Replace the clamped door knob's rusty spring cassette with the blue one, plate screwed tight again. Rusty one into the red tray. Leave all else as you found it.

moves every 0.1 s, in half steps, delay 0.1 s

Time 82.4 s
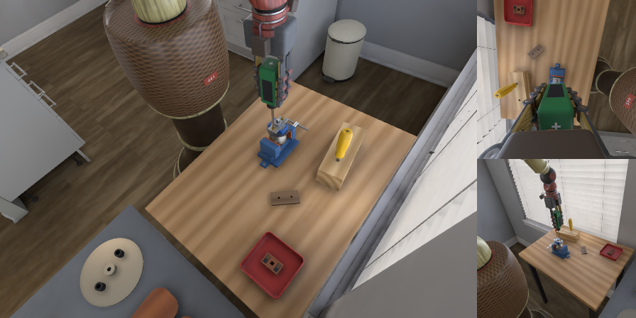C556 R501615368499600498415501553041e456468421

R495514503
hold
hold
R497514501
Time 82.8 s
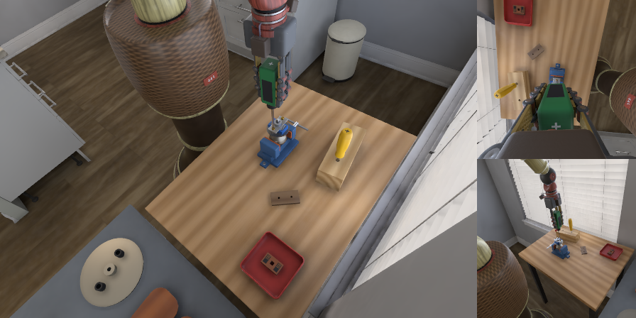C556 R501615368500600498415501553041e456468421

hold
hold
R495514503
hold
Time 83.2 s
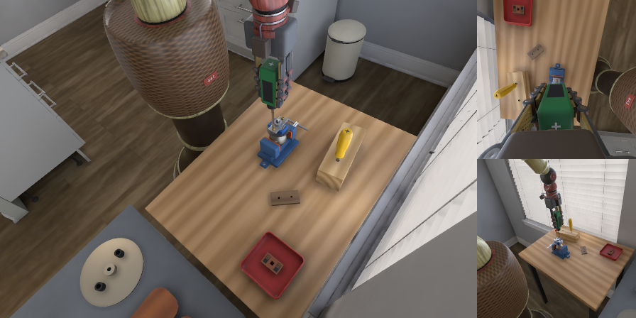C556 R502615367499600498415500553041e456469421

hold
hold
hold
hold
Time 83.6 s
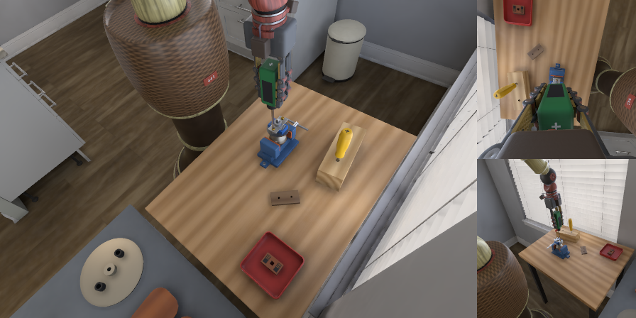C556 R501615368500600498415501553041e456469421

hold
hold
hold
hold
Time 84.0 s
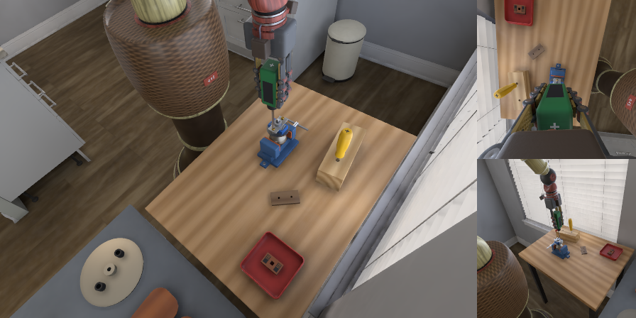C556 R502616367500600498415501553041e456469421

hold
hold
hold
hold
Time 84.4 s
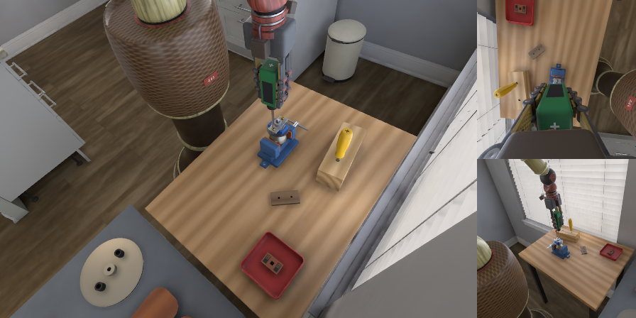C556 R501616367500600497415502552041e456469421

hold
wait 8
R495504503
R495498503
R495496503500500500500
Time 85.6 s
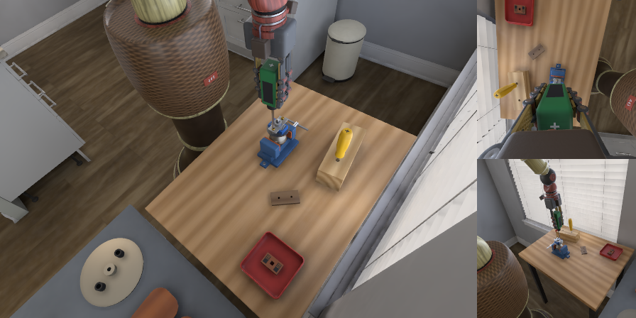C556 R501616367500600497415501552041e456469421

R497494503500496500500
R497486503
R496474505
R501460509
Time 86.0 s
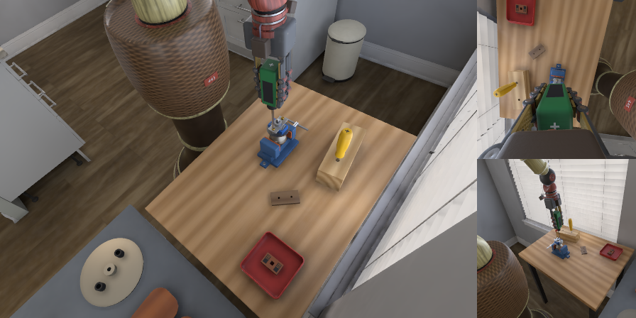C556 R501616367500600497414502551041e455468422

R511458516502502501500
R528472530500504500500
R537490540500504500500
R529504533
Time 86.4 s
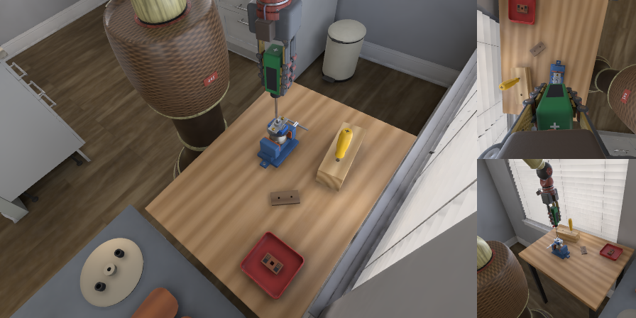C556 R505609372500600497415501552041e454465426

R515510518
R503506505501502498500
hold
R496496501
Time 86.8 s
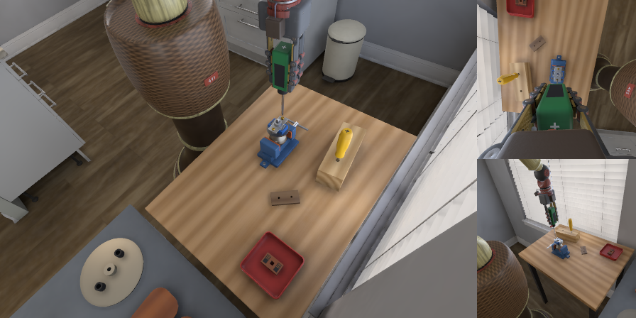C556 R509611376499600497415501553041e456466427

hold
hold
hold
hold
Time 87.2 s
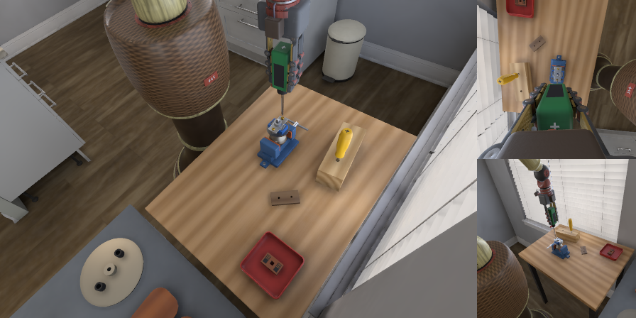C556 R509612376500600497416501554041e456466427

hold
hold
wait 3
R496502501
R496508501
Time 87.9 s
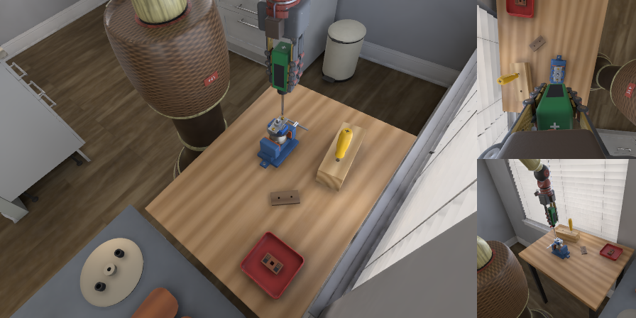C556 R509612376500600497416501554041e456466427

R496510501
R498508499
R498508499
R497508501
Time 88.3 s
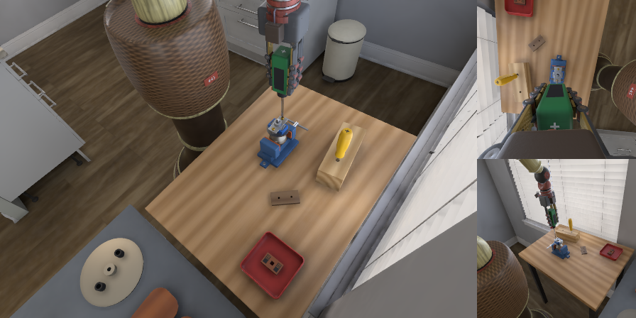C556 R509614376500600497416501554041e457467426

R496508501
R496510501
hold
R496512501
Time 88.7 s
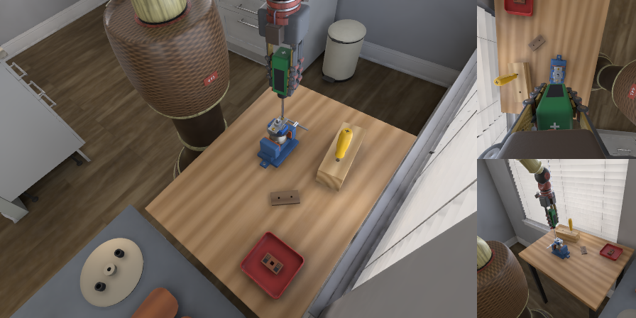C556 R509615376500600498416501554041e458468425

hold
hold
hold
hold
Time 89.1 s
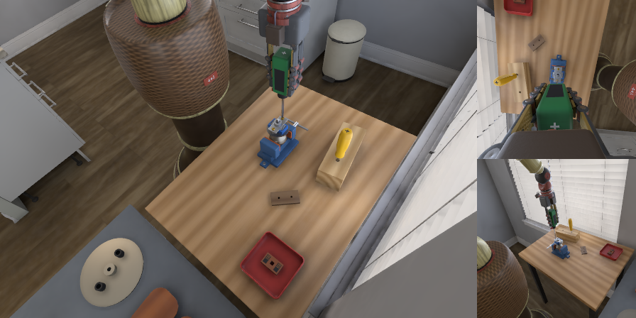C556 R509615375499600498416501554041e459468425

hold
hold
R495512503
hold
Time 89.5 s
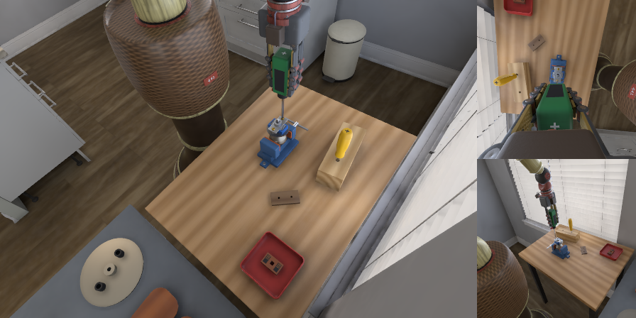C556 R509615375500600498416501554041e459468425

hold
hold
hold
hold
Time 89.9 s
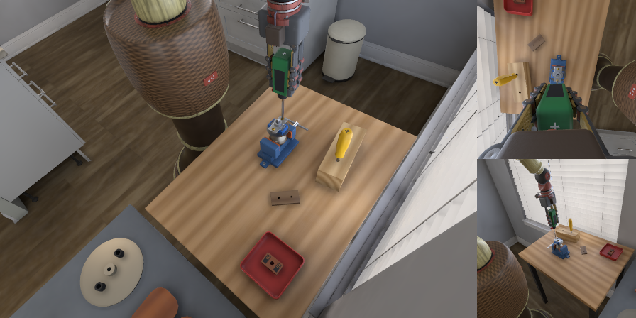C556 R509615376499600498416501554041e459468425

R496512501
hold
hold
hold
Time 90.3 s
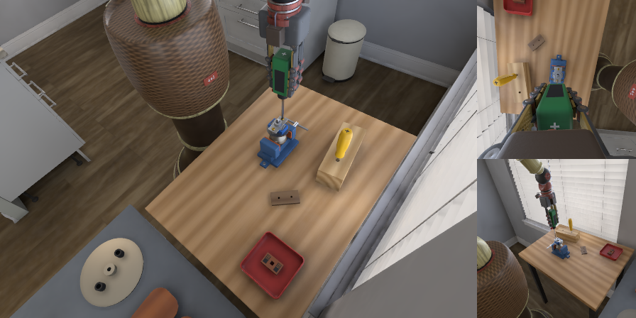C556 R509615375499600498416501554041e459468425

hold
hold
hold
hold
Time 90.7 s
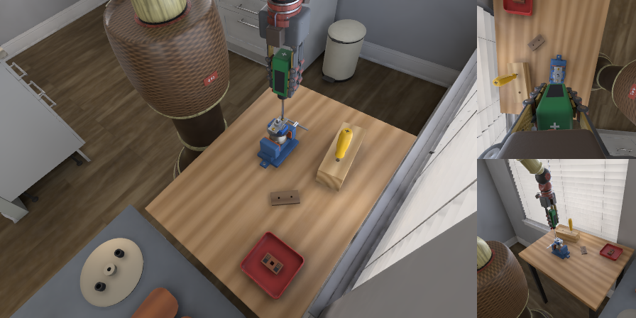C556 R509616375499600498416501554041e459468425

hold
hold
hold
hold
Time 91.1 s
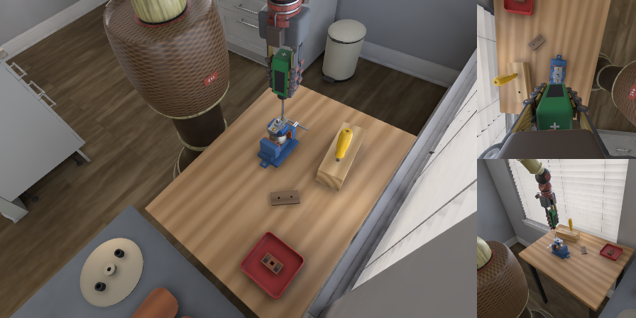C556 R509616375499600498415501553041e459468425

hold
hold
hold
hold
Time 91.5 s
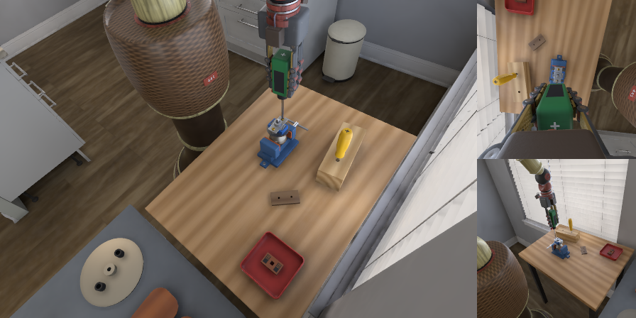C556 R509616375500600498414501552041e459468425

hold
hold
hold
hold
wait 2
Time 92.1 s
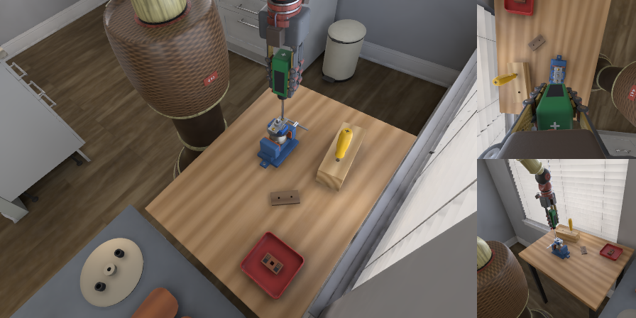C556 R509616375499600498415500553041e459469425

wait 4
R495502503
R495496503
R495494503501498498500
R495492503501496498500
R496482501
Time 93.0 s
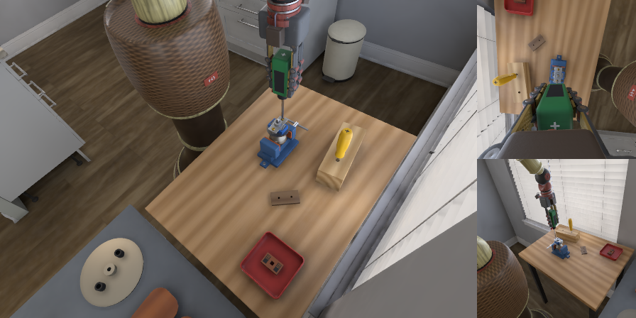C556 R509616375499600498415501552041e458468425

R499470502500498500500
R509468499
R525484496500500500500
R557504487500502500500
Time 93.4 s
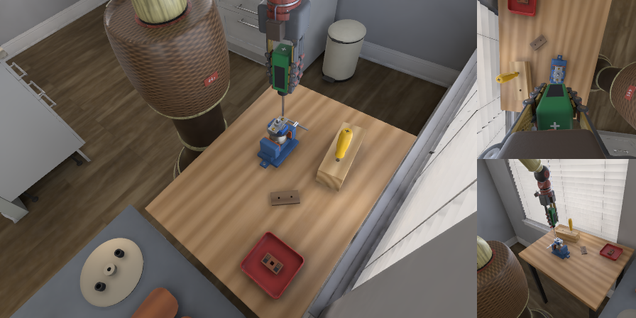C556 R509612376500600497414501551041e457467427

R587516480
R602524477498502499500
R604528480
R601528481499502497500
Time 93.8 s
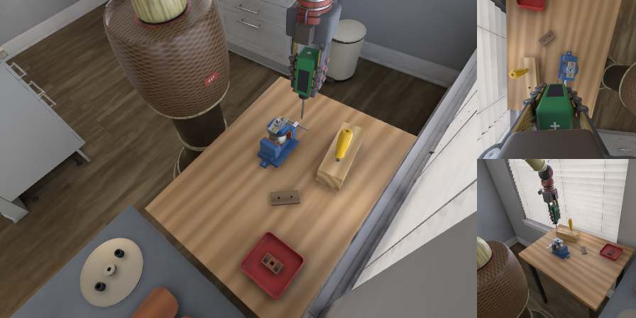C556 R525615372499600497415500552041e468473422

R597524480
R593524480497502497500
R582522483
R561514489
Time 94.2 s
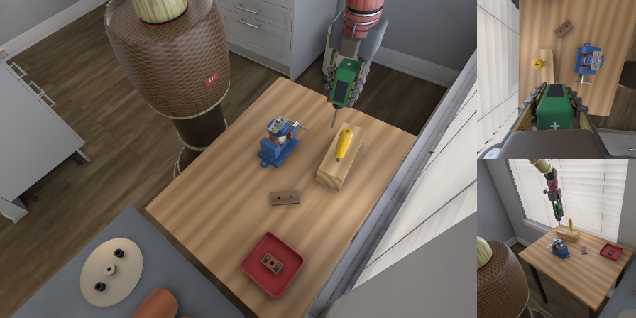C556 R545622368498600497415500553041e482483416

R534506492
R514498496
hold
R498494499
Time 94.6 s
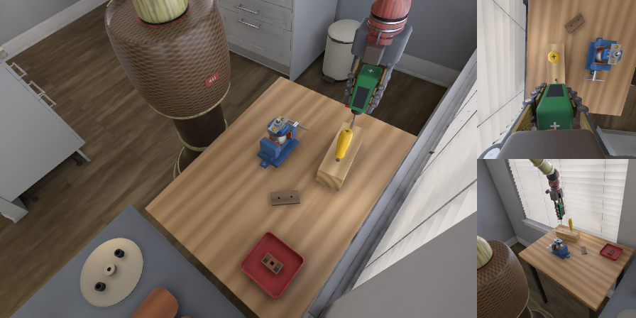C556 R555625366499600496415502553041e488488415

hold
hold
hold
hold
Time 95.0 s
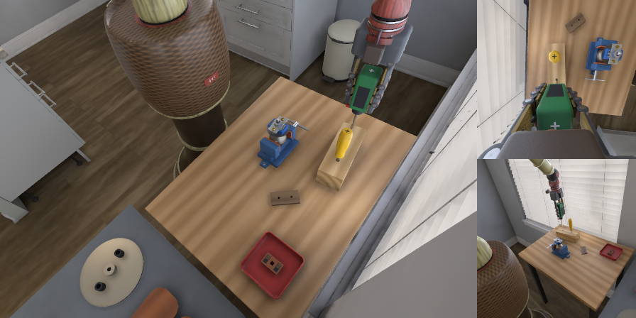C556 R555625366500600496415502553041e488489415

hold
hold
hold
R496506499
R496518499
